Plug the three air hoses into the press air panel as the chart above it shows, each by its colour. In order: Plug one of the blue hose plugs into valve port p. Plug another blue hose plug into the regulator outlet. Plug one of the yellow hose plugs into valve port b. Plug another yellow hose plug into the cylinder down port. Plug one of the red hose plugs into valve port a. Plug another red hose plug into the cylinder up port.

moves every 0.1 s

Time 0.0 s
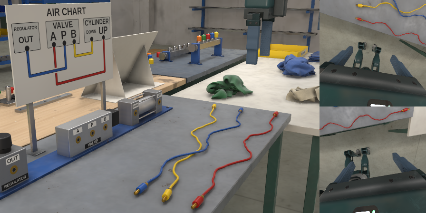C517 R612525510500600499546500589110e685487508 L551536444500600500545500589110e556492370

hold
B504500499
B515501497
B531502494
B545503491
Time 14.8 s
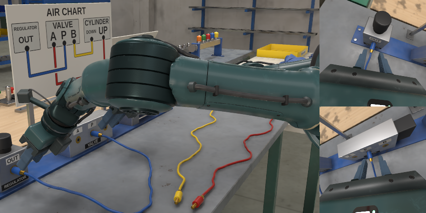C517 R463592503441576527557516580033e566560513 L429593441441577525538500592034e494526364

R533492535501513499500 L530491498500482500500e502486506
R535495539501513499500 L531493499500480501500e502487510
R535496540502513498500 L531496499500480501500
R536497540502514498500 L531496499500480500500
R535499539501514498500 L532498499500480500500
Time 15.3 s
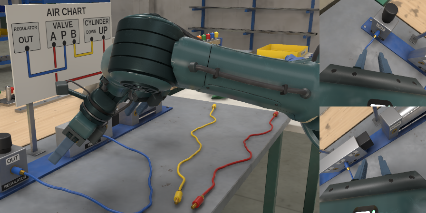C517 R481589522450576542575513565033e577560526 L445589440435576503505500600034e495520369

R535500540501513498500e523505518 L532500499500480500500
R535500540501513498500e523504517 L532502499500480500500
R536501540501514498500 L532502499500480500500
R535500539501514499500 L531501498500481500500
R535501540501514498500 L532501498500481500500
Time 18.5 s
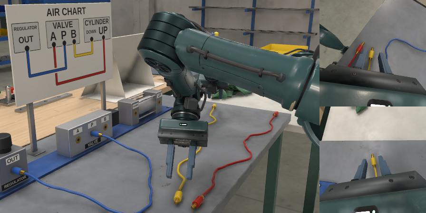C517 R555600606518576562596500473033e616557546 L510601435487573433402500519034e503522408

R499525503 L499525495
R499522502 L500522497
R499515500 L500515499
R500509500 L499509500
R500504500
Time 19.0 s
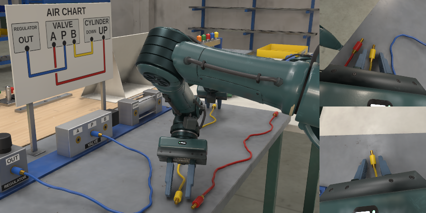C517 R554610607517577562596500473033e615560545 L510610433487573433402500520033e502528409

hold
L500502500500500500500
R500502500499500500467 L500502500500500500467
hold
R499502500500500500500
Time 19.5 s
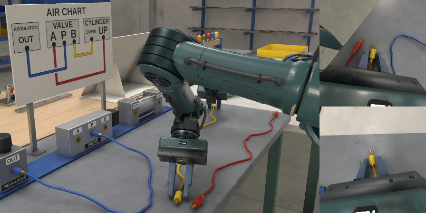C517 R555610607517577562596500473021e615560545 L510610433486573433402500520019e502528409

hold
hold
hold
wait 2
R499497500500499500500 L499497500500502500500
R498491501500497501500 L497491502500504501500
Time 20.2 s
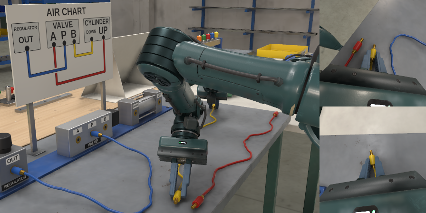C517 R554609607517576562597500474014e615560545 L510609433485573433402500522014e502528409

R496481501500495501500 L491482506501507501500
R494476501500492501500 L484476511501511502500
R490475501500489501500 L475474517501515503500
R488477501500488502500 L470476522501518503500
R485478500500487502500 L466478525501520503500
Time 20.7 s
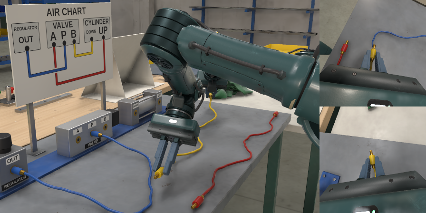C517 R550598607504577564600503491014e618556547 L499598442467573441411496545014e504520410

R484481500500486502500 L465481525502520504500
R483486499500486502500 L464486526502519504500
R482491497500487502500 L463490528502519503500e505493504
R481494496500487502500 L463493530502520503500
R480495495500486502500 L464495530503520503500
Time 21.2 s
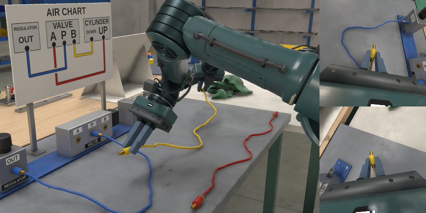C517 R541592606486577563599506515014e620554547 L480592456445572459432489572014e507517412

R479495492500486502500 L466496532503520503500
R477496487500487502500 L468497534503520502500
R472498479499487502500 L471498537504520502500
R469499473499487502500 L475499539504520502500
R468500468499486502500 L481500539504519502500
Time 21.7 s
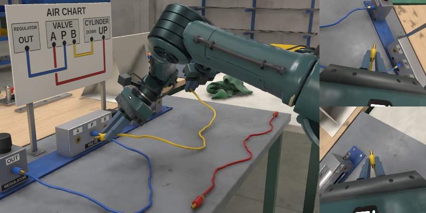C517 R527590596468576556592509539014e617554547 L465590475432572485462483591014e507519414

R469500466499486502500 L486500539504520501500
R471500463499487501500 L494501534504520501500
R473500461499487501500 L501501529504520501500
R474500460499486502500 L507501525504519500500
R475500460499486502500 L510500524504519500500
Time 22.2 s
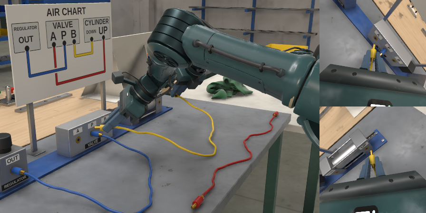C517 R512590576453576545579513560014e613556546 L464590491431571514495476597014e507521415

R476500460499487501500 L510500524504519500500
R475500459499487501500 L510500523504519500500
R475499459499487502500 L510500523504520499500
R475500460498487502500e485507494 L511501523503520499500
R477503462498487501500 L510503522503518499500
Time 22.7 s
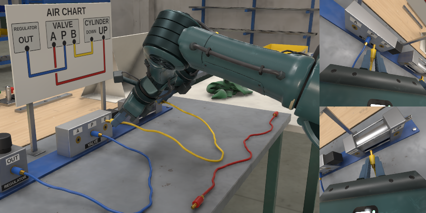C517 R499590555442576531562516576014e606558544 L470591503442570541529470591014e505521412

R479508466498488501500 L508507521503516499500
R481514473499490501500 L507514519503514499500
R485520480499492500500 L506521516502512499500e500514506
R489520487500494500500 L504522513501509499500
R493517492500496501500 L502517509501505500500
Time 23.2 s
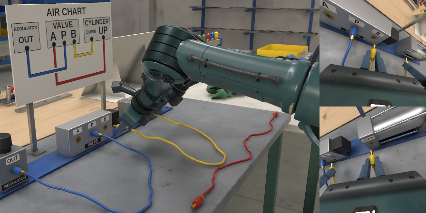C517 R491598544438575521550517585014e600562540 L473599512453569555547466582014e505528413

R497510496 L501510504501502500500
L501504502
hold
hold
hold
R498498504500500499500 L496498499
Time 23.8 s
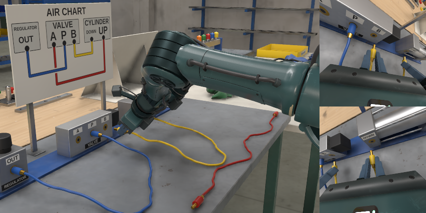C517 R491600543437575521549518585014e600563540 L473601513454569556548466581014e505530414

R496497508 L491497499500501499500
R494497509 L489496500
R494497508499501500500 L490498501
R494498506 L492499503
R494500504500500500500 L493500503
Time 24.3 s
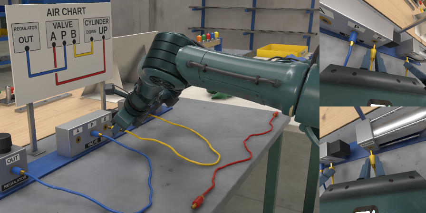C517 R488599547438576520550518585014e597562539 L468600513455569557548465581014e505531414

R494502504 L494501504
R494502504 L493502504
R493502505 L493501504
R491501505 L491500504
R492501504 L492500504
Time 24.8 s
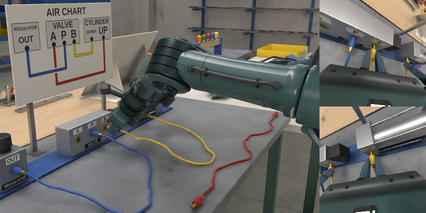C517 R485599549438576521550518585014e594561537 L465600515455569556548465581014e506533416

hold
hold
hold
R493500504501500502500 L492500504501499502500
R489500506 L487499505
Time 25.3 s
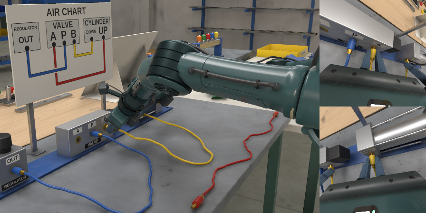C517 R484599550438576521550517585014e593561537 L464600515454569556548466581014e506534417

R486500508501501502500 L484499506501499502500
R484499510501501503500 L482498506
R483499510 L480498507502499503500
R484499510502500504500 L480498507
R484499510 L482498506
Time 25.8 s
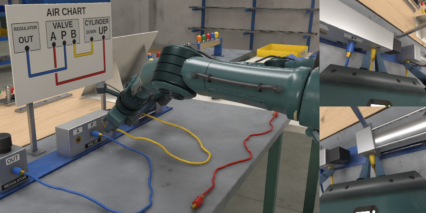C517 R483599550439576520550517585014e591561536 L463600516455570556548466581014e507537418

hold
hold
R490500506501501503500 L489499504502499503500
R495500503 L495500502501500501500
R498501501500501502500 L499500501
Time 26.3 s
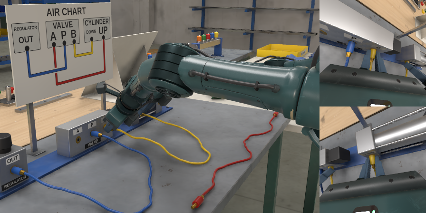C517 R483599550438576521550517585014e592561536 L463600516455570556548466581014e506536418

R500501499500500501510 L501501500500500500510
R500501499500500500509 L502501500500500500509
R501501499
L501499500
R501499500500500500510 L500498500500500500510
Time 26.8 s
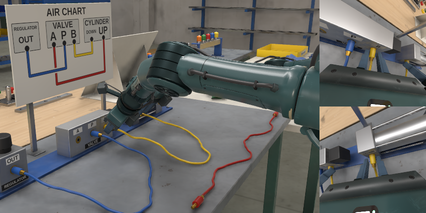C517 R483600550438576521550517585023e592561537 L463600516455570556548466581023e506535417

R503496498500501500500 L502495498500499500500
R507490497500503500500 L506491495500498500500
R515484496500505500500 L512485490499495501500
R524481498501508500500 L517481485498491501500
R535482503501511499500 L521481478497487501500
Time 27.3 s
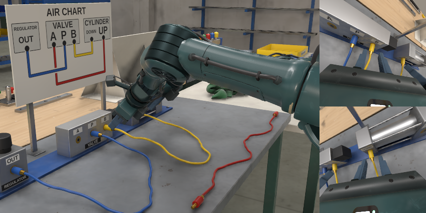C517 R491593549441576527557517580033e597559540 L469594511449570550540468586033e506527415

R544486508501514499500 L523485471496484501500
R549491512502516498500 L523490467496482500500e506472496
R553494515502518498500 L524493464496481500500
R553496515501518498500e533501508 L524495464495480500500
R553499515501517498500e534499507 L525498464495480500500
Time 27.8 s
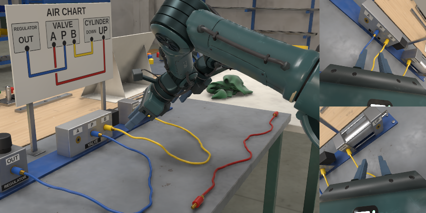C517 R517589555453576544579513560033e614557546 L481589493436572526510474596033e508514413

R553501515501517498500e534496506 L525500465495481499500
R553501516501517498500 L524502464495481499500
R553501515501517497500 L525502464495480498500
R553501515501517497500 L525502464495480498500
R553501515501517497500 L524502464495481498500
